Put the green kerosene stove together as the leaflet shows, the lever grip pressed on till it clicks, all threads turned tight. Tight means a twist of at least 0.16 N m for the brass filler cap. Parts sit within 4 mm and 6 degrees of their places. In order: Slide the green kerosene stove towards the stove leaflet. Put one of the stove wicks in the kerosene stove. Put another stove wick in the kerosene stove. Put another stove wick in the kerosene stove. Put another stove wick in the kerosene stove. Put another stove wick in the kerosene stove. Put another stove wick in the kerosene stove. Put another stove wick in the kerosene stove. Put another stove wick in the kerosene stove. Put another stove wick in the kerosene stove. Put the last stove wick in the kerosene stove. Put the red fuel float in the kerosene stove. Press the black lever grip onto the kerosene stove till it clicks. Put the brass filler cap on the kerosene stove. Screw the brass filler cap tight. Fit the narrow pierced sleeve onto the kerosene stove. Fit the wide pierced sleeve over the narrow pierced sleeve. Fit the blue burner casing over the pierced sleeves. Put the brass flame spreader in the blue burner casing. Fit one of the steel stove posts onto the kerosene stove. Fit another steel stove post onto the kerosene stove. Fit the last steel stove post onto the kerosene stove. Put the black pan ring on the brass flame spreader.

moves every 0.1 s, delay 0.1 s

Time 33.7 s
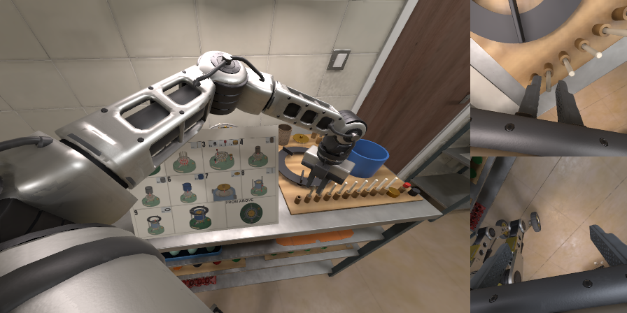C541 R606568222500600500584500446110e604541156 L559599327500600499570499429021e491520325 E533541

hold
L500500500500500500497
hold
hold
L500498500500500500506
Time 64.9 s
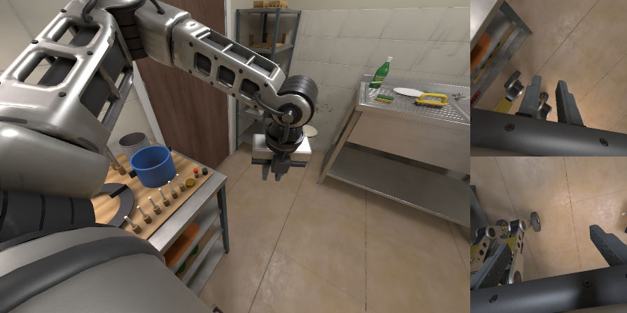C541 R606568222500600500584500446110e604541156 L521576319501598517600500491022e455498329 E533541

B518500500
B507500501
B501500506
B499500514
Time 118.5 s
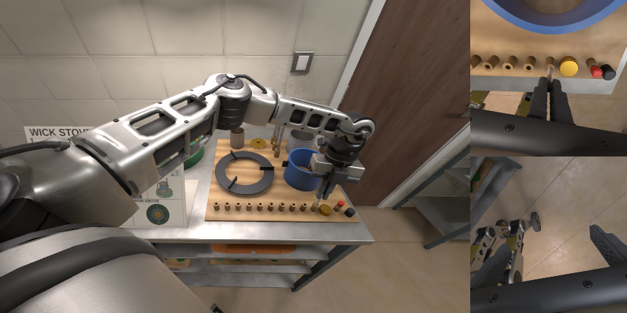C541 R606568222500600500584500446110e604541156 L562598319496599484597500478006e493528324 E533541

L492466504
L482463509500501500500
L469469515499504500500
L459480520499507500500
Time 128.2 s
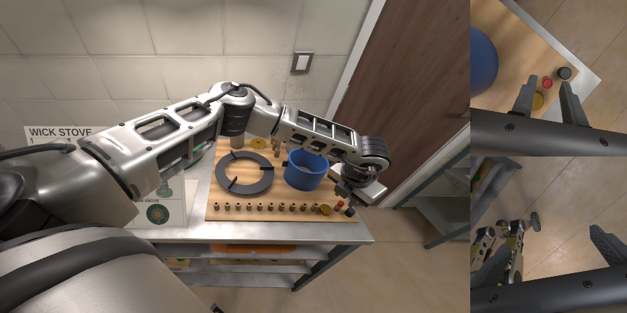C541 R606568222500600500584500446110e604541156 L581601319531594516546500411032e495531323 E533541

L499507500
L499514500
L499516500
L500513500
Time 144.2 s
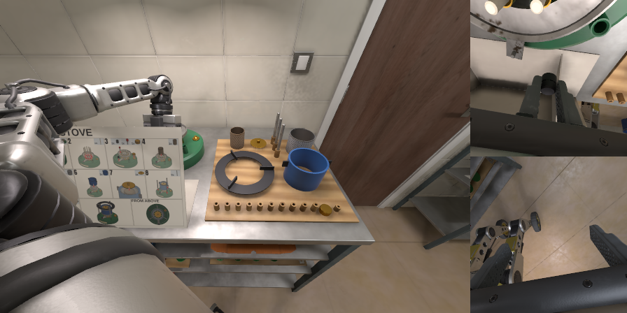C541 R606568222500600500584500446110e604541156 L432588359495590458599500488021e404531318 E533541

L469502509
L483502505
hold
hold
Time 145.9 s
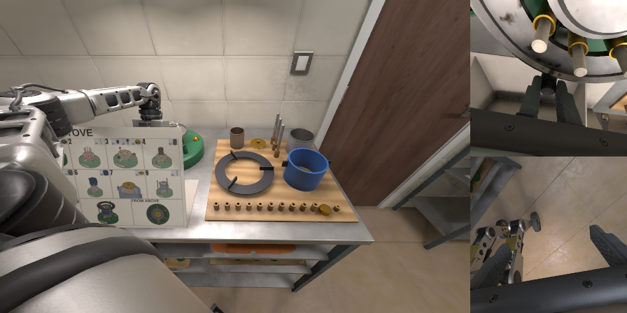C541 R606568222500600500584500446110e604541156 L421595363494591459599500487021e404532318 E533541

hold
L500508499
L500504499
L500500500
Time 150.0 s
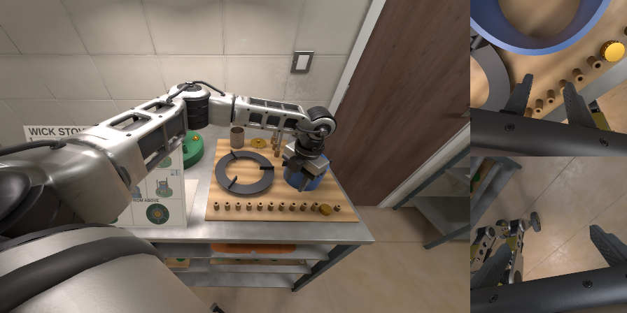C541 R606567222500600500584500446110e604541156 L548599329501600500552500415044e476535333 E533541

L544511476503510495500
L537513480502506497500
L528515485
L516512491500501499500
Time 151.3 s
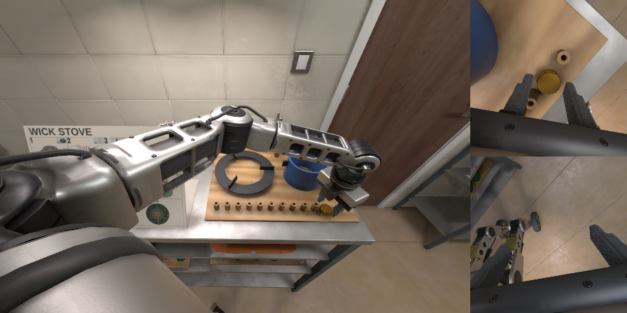C541 R606567222500600500584500446110e604541156 L570611317508600503538500407044e495542322 E533541

L500502501500499500500
L500500500
L500500500500500500485
L500500500
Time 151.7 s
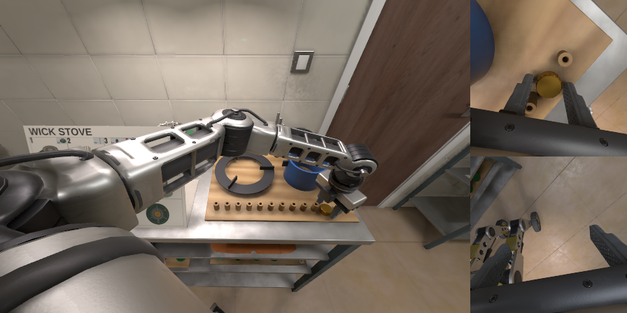C541 R606567222500600500584500446110e604541156 L570613317508600503538500408044e495544322 E533541

hold
hold
L500498500
L499488501500500500493
L498475502500500500504
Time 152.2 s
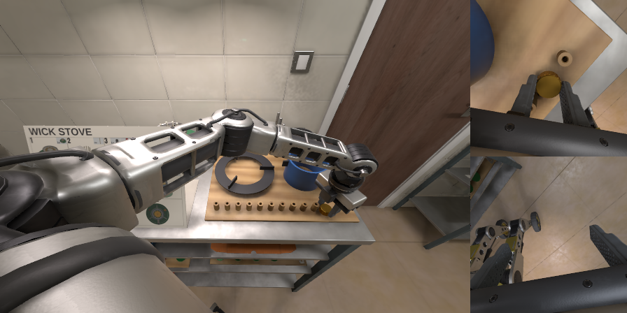C541 R606567222500600500584500446110e604541156 L570613317508600503538500408033e495543322 E533541

L491463506
L484457511
L474460519500499500500
L466467524499497500500
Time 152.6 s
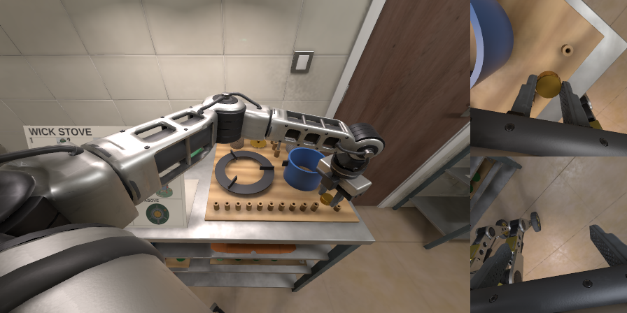C541 R606567222500600500584500446110e604541156 L567599320508600504538500408033e491536326 E533541

L461476528499496500500
L459483529500496501500
L457490531500496501500
L456494531500495500500
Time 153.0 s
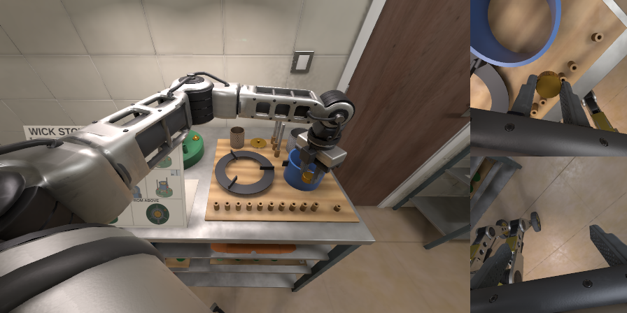C541 R606567222500600500584500446110e604541156 L551587331508600504543500410033e474530333 E533541

L455496532500495500500e458496507
L456498532500496501500e460496504
L456499532500497501500e461496501
L456500531500497500500
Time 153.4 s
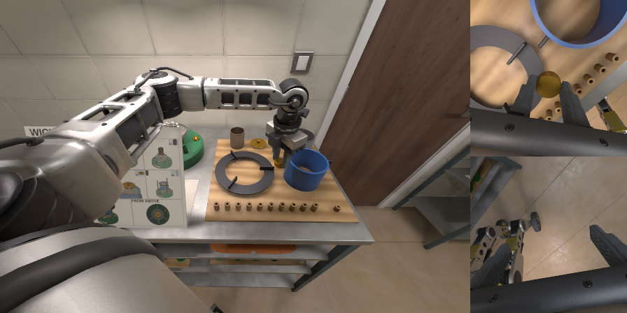C541 R606568222500600500584500446110e604541156 L532586345508600504549500413033e456530336 E533541

L456498532500496500500
L456498532500496500500
L456499532500496500500
L456499532500496500500
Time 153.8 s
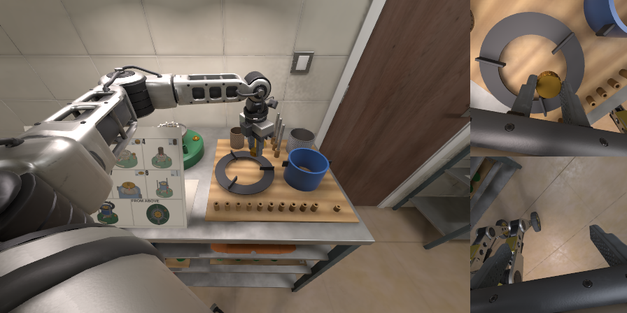C541 R606568222500600500584500446110e604541156 L513585358508600504553499415033e440529335 E533541

L456499531500496501500
L455499531500496501500
L455499532501496500500
L456499532501496500500
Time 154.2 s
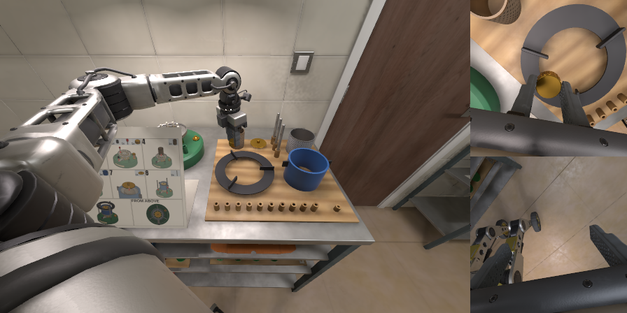C541 R606568222500600500584500446110e604541156 L491585373507600505558500419033e426530331 E533541

L456499532500496500500
L456500531500496500500
L456502531500495500500
L456505532500495501500
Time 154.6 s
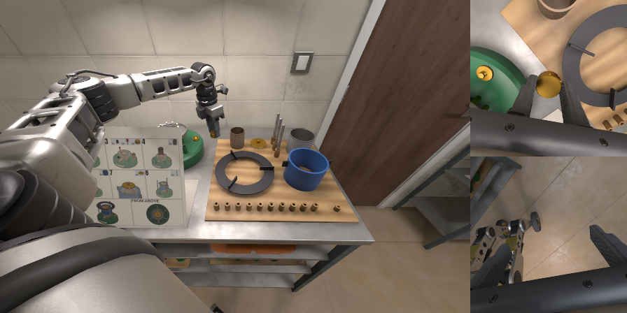C541 R606568222500600500584500446110e604541156 L475585385507600505563499422033e422530330 E533541

L458509531501496501500e501500502
L461513528501497500500
L471517521
L483520513
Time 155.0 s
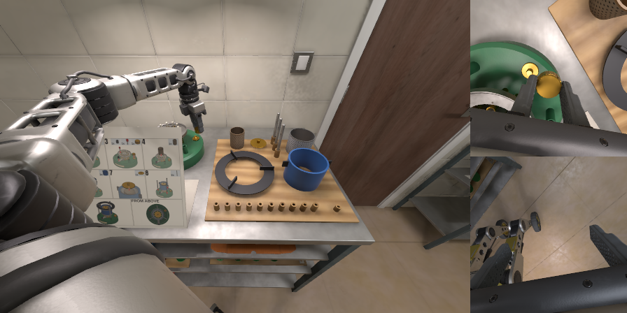C541 R606568222500600500584500446110e604541156 L457588398507600506567499426033e422531330 E533541

L493513506
L498504502
hold
hold
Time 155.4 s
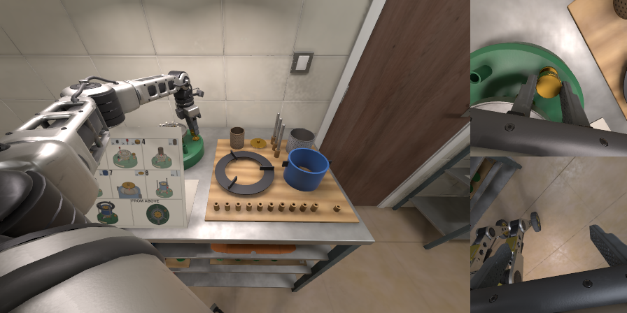C541 R606568222500600500584500446110e604541156 L452594402507600506567500426033e424533331 E533541

L501506500500500501500
L501512499499500501500
L501512499
L500508500
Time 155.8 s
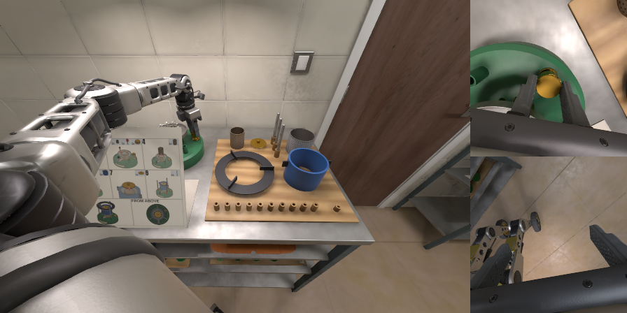C541 R606568222500600500584500446110e604541156 L452597401506600505567500426033e425534331 E533541

L500504500
hold
hold
hold
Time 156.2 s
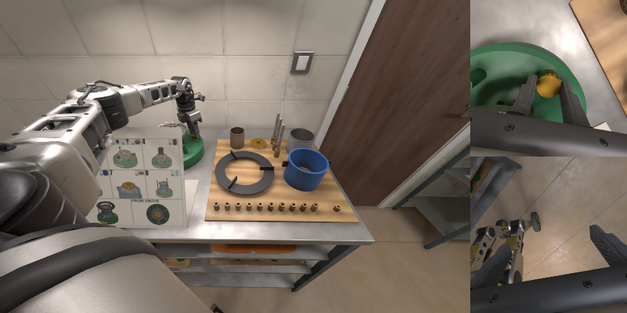C541 R606568222500600500584500446110e604541156 L452598402506600505567500426033e425535331 E533541

hold
L500501500500500500510
L500501500500500500506
hold
hold
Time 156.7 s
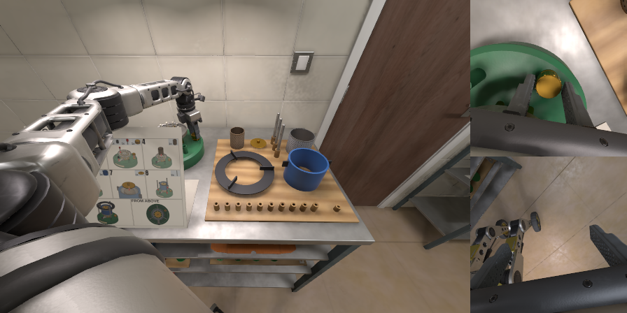C541 R606568222500600500584500446110e604541156 L452599401506600505567500426039e425535331 E533541

L500502500499500503500
L500506500495500509500
L500507500493500511491
L500504500496500507500
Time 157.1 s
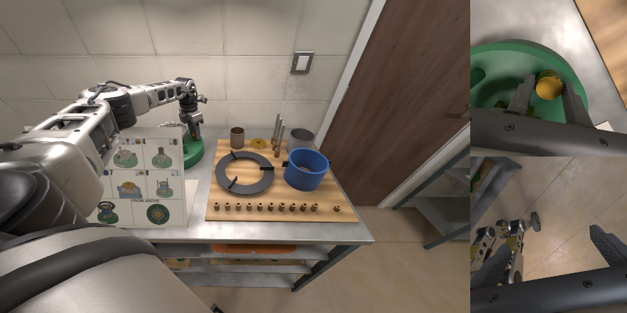C541 R606568222500600500584500446110e604541156 L452600401498600500567502426033e430535333 E533541

L500503500499509503500
L500503500498530500500
L500503500497549499495
L500503500497556499500
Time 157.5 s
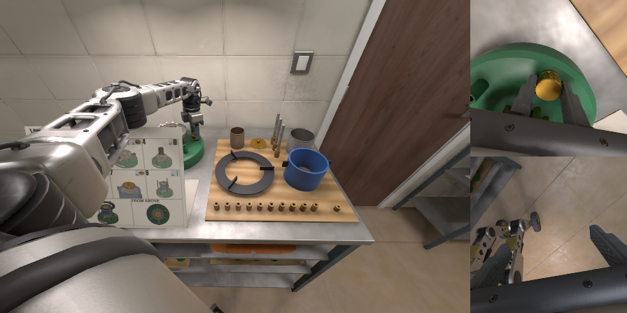C541 R606568222500600500584500446110e604541156 L452600402494600498544501410033e435536334 E533541

L500502500497557499500
L500502500496558499500
L500502500496549499510
L500502500497527500506
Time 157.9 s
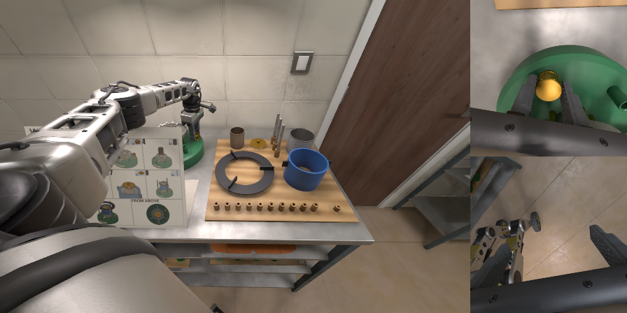C541 R606568222500600500584500446110e604541156 L452600402494600499465497406033e434536334 E533541

L500501500499500500500
L501500500502472500500
L500500500503452500500
L500500500503444501500
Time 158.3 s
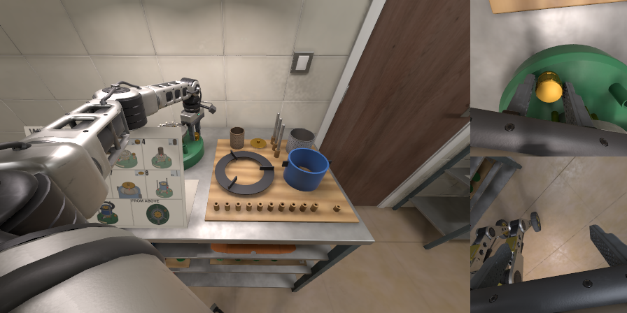C541 R606568222500600500584500446110e604541156 L452601402494600499478497403039e435536334 E533541

L500500500503443501500
L500500500504444501500
L499500499504444501500
L500500499503443501500
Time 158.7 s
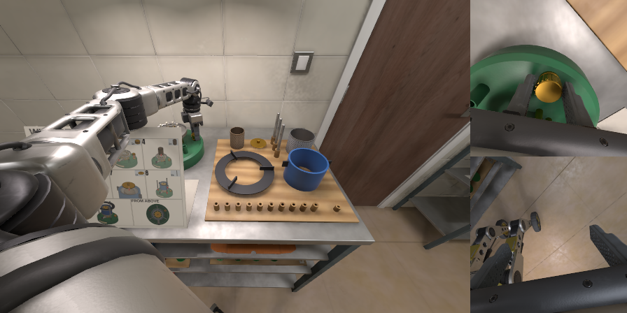C541 R606568222500600500584500446110e604541156 L452601402494600499557502418039e435536334 E533541

L500500500502452501491
L500500501502474501500
L500500500500500500500
L500500500499529499500e499496501
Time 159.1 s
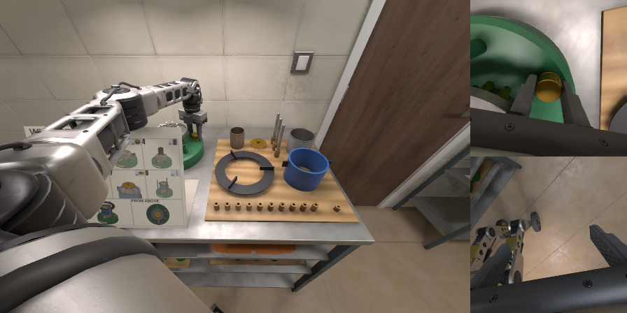C541 R606568222500600500584500446110e604541156 L452601401494600498591505458034e435537334 E533541

L500500500497549499495
L500500500497556499500
L500500500497556499500
L500500500497557499500
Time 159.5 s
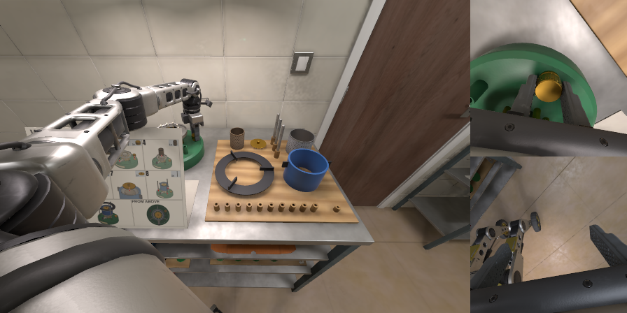C541 R606568222500600500584500446110e604541156 L452601401494600498544501410034e435536334 E533541

L500500500496557499500
L500500500496556499500
L500500500496548499500
L500499500498527500500
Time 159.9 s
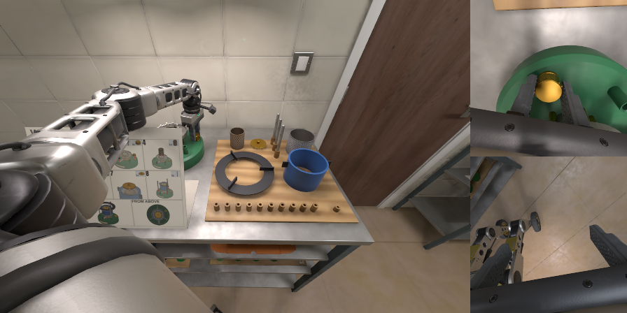C541 R606568222500600500584500446110e604541156 L452602401494600499464497407034e434537334 E533541

hold
hold
L500499500499500500510
L500499500499496500505
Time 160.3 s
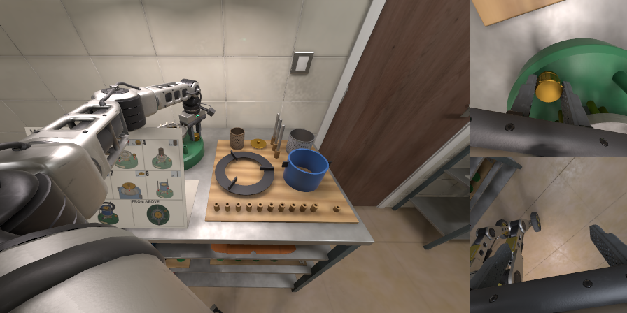C541 R606568222500600500584500446110e604541156 L452602401494600499451496413034e434537334 E533541

L500500500501476501500
L500500500503455501500
L500500500503446501500
L500500500503444501500
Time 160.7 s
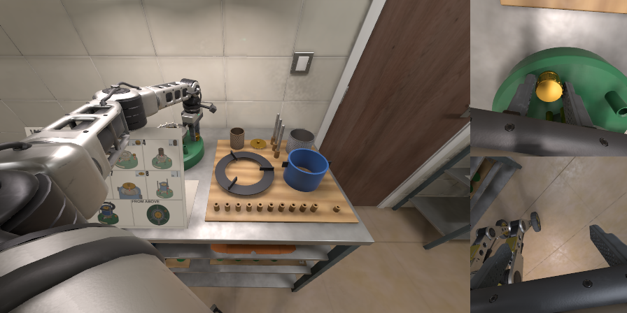C541 R606568222500600500584500446110e604541156 L452601402494600499492498400039e435537334 E533541

L501501499503443501500
L500501499503443501500
L499500500503444501500
L500500500503447501491
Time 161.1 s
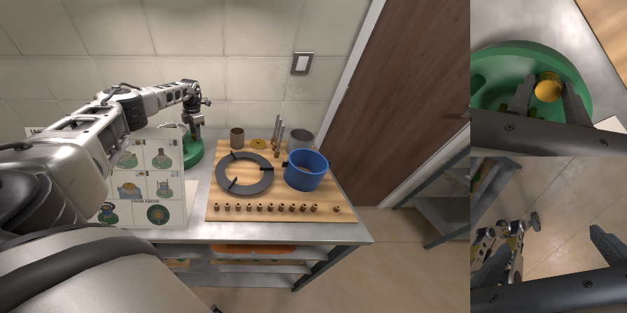C541 R606568222500600500584500446110e604541156 L452602401494600498568503427039e435537334 E533541

L500500500502466501500
L500500500501492500500
L500500500499522500500
L500500500498544500495
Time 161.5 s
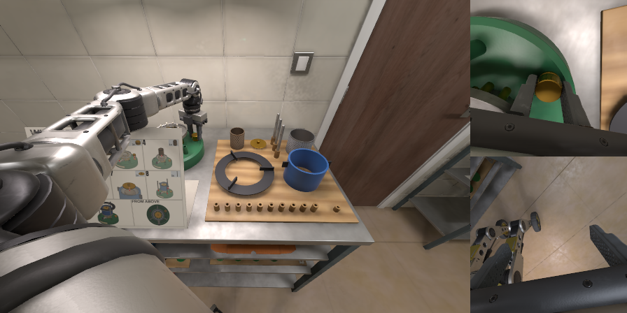C541 R606568222500600500584500446110e604541156 L452602401494600498589504454034e435537334 E533541

L500500500497554499500
L500500500496556499500
L500500500496557499500
L500500500496557499500
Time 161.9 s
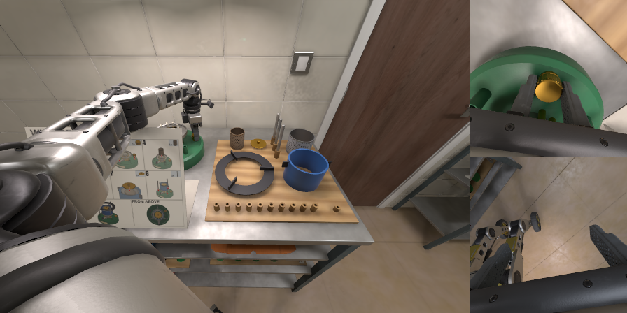C541 R606568222500600500584500446110e604541156 L452602402493600498531500405034e435537334 E533541

L500499500496557499500
L500499500496553499510
L500499500497533499505
L500499500499508500500
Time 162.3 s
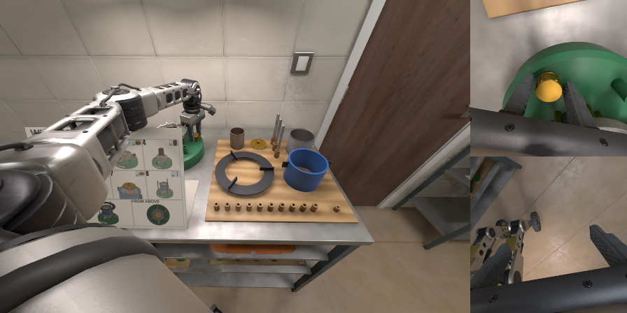C541 R606568222500600500584500446110e604541156 L452602402494600499455496411042e435537334 E533541

L500500500501479500500
L500500500503456501500
L500500500503445501500e501497501
L501500500503444501500
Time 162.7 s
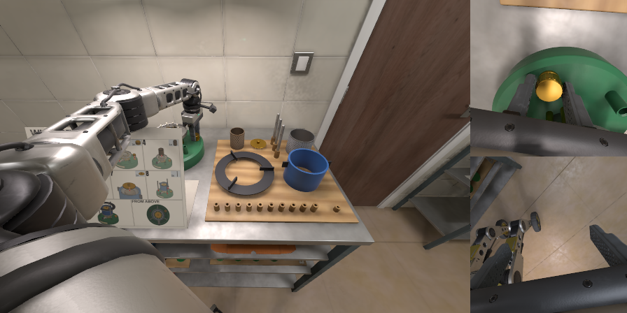C541 R606568222500600500584500446110e604541156 L452601402494600498492498400039e435537334 E533541

L500500500503444501500
L500500499504443501500
L499501499504443501500
L499500500503447501491
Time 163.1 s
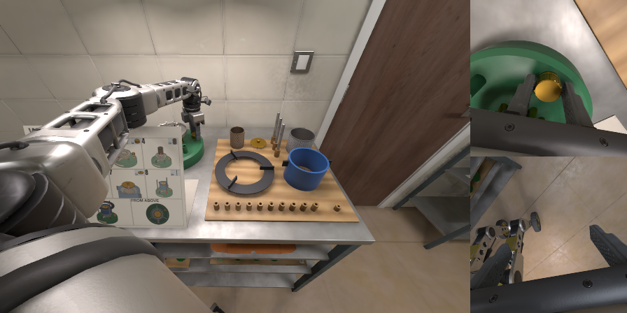C541 R606567222500600500584500446110e604541156 L452600401494600498568503427039e435535334 E533541

L500500501502467500500
L501500500501492500500
L501500500499521500500
L500500500497544500495
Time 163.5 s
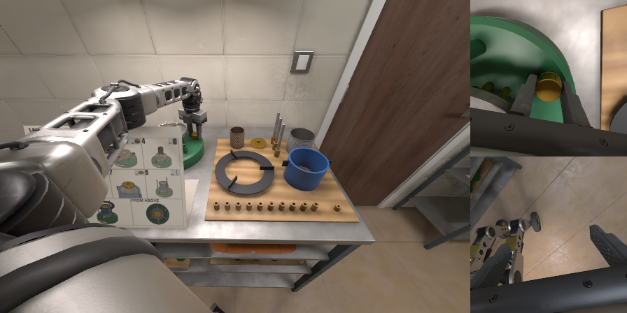C541 R606567222500600500584500446110e604541156 L452600401494600498589504454033e435535334 E533541

L501500500497555499500
L501500500497557499500
L501500500497557499500
L501500500496557499500
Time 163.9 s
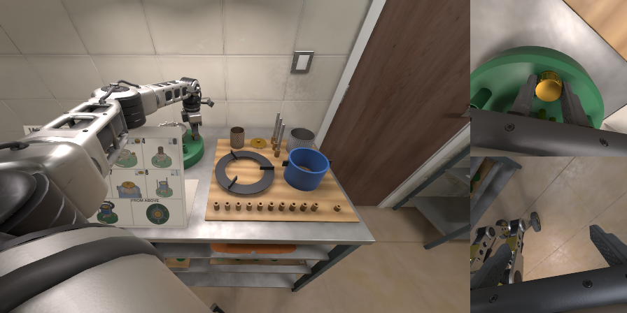C541 R606567222500600500584500446110e604541156 L452600401493600499530501405033e435536334 E533541

L501500500496556499500
L501500500496553499500
L501499500497534499500
hold
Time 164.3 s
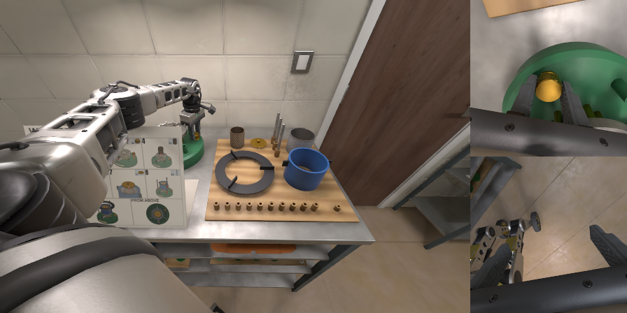C541 R606567222500600500584500446110e604541156 L452600402494600499455497411033e434536334 E533541

L500499500499502500500
hold
hold
L501499500499499500510
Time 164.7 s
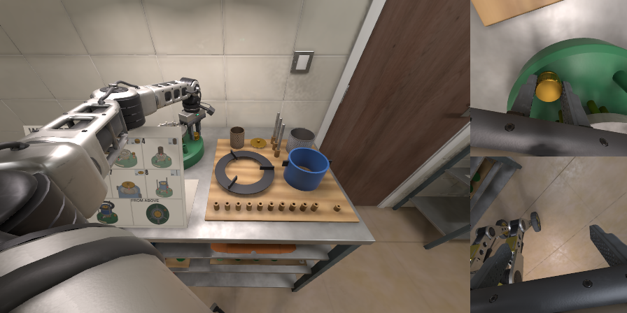C541 R606567222500600500584500446110e604541156 L452600401494600499450496413033e434536334 E533541

L501499500499495500506
L500500500501476501500
L499500500503456501500
L499500500503445501500
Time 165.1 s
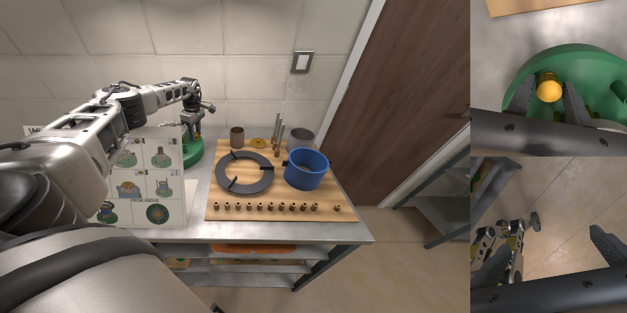C541 R606567222500600500584500446110e604541156 L452600402494600499472497404039e435536334 E533541

L500500500503443501500
L500500499503443501500e500496500
L500500499503444501500
L499500500504444501500
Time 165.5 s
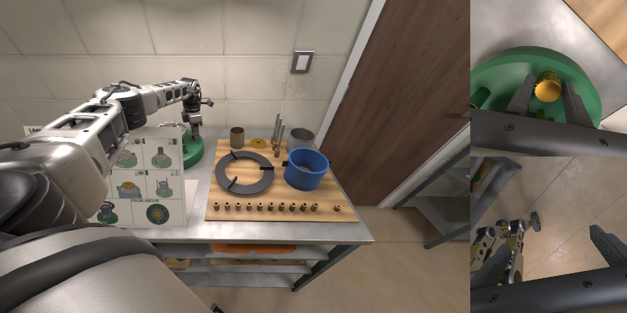C541 R606568222500600500584500446110e604541156 L452601401494600498552502414039e435536334 E533541

L501501500503447501491
L500500500502466501500
L500500500501492500500
L500500500499522500500
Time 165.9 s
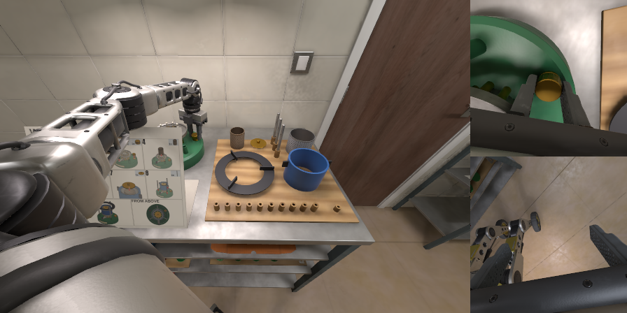C541 R606568222500600500584500446110e604541156 L452601401494600498591505459034e435536334 E533541

L500500500497544499495
L500500500497554499500
L500500500497556499500
L500500500497557499500
